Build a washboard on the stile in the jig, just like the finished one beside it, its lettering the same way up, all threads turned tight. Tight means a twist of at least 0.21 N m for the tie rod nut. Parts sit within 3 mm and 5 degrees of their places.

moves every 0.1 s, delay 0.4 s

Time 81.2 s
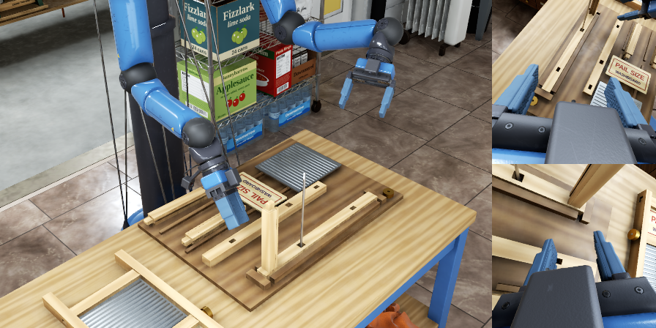C534 R494735540538575445469455416053e427689639 L571697604464560429410500544094e531678695

R491503507501495519500
R491502507500495518500
R491503507500495518500
R491503507500495518500
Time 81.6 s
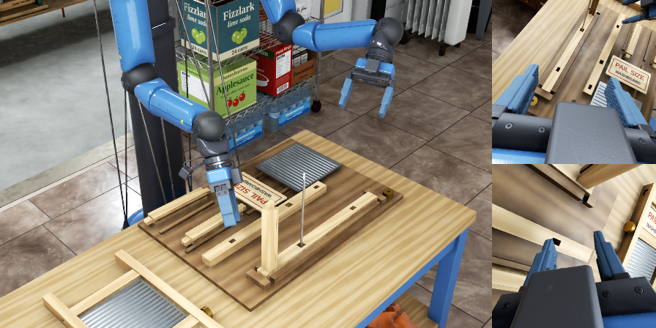C534 R490737543520583448490449415053e429689637 L571697604464560429410500544094e531678695

R491502507501495518500
R491501507501495518500
R491502507500494519500
R491502507500494519500
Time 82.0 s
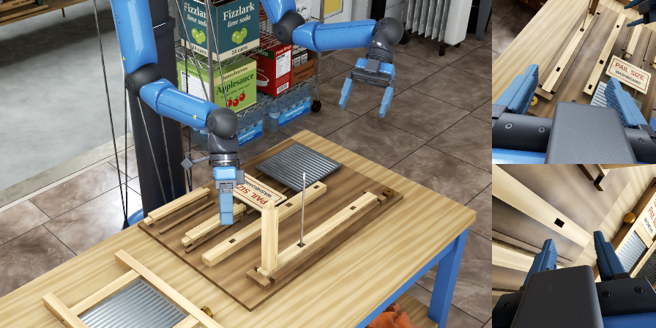C534 R486738546500586449512449415053e431689635 L571697604464560429410500544094e531678695

R491501507500495518500
R491500507500495518500
R491500506500495518500
R492501506501495518500
